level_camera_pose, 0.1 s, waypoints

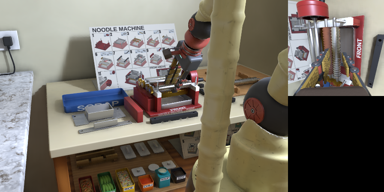R 110 331 918, -22 83 51, 33 55 -77, 32. Camera 432, 0 38 92, 100 0 0
R528583479478583551533555423032

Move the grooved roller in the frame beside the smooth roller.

R528583479479584550533554423018
